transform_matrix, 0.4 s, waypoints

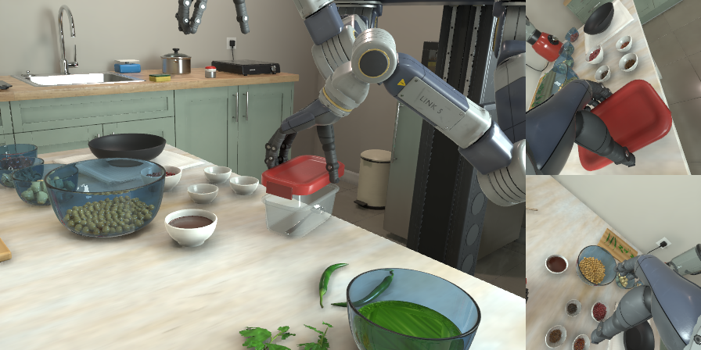R 538 -136 340, 0 0 -100, 100 0 0, 96, tips 15 -12 123, 21 106 124, 4 106 125, -13 107 122, -28 104 102. L 474 43 102, 0 0 -100, -30 95 0, 93, tips 15 10 124, 21 -98 125, 4 -99 125, -13 -98 121, -28 -93 108. Camera 1045 629 350, -60 -74 -30, -78 62 3
right matrix: 0.000 1.000 -0.002 0.538 1.000 0.000 -0.002 -0.136 -0.002 -0.002 -1.000 0.340; gripper: 0.096; thumb: 0.015 -0.012 0.123; index: 0.021 0.106 0.124; middle: 0.004 0.106 0.125; ring: -0.013 0.107 0.122; little: -0.028 0.104 0.102
left matrix: -0.954 -0.300 -0.003 0.474 -0.300 0.954 -0.004 0.043 0.004 -0.003 -1.000 0.102; gripper: 0.093; thumb: 0.015 0.010 0.124; index: 0.021 -0.098 0.125; middle: 0.004 -0.099 0.125; ring: -0.013 -0.098 0.121; little: -0.028 -0.093 0.108

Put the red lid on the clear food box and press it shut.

right matrix: 0.000 1.000 -0.002 0.538 1.000 0.000 -0.001 -0.136 -0.001 -0.002 -1.000 0.340
left matrix: -0.954 -0.296 0.042 0.474 -0.299 0.946 -0.128 0.046 -0.002 -0.134 -0.991 0.089; gripper: 0.078; thumb: 0.014 -0.039 0.125; index: 0.021 -0.070 0.126; middle: 0.004 -0.082 0.125; ring: -0.012 -0.089 0.122
